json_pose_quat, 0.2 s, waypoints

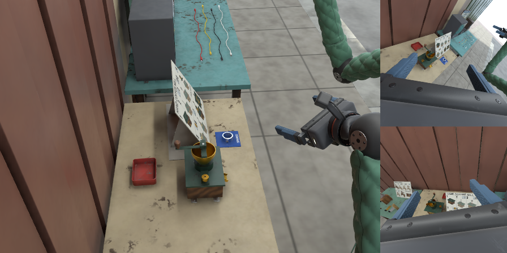R 593 -565 679, 85 48 -22, 49 -87 -1, 110. L 574 196 657, 49 -78 -39, -74 -61 29, 110. Camera 748 927 1220, 8 -77 -64, -100 -9 -3
{"right": {"position": [0.593, -0.565, 0.679], "rotation": [0.161, -0.757, -0.192, -0.603], "gripper": 0.110}, "left": {"position": [0.574, 0.196, 0.657], "rotation": [0.339, 0.784, -0.282, 0.436], "gripper": 0.110}}

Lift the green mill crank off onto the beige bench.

{"right": {"position": [0.596, -0.562, 0.673], "rotation": [0.165, -0.765, -0.189, -0.593], "gripper": 0.070}, "left": {"position": [0.580, 0.184, 0.645], "rotation": [0.331, 0.795, -0.276, 0.428], "gripper": 0.070}}
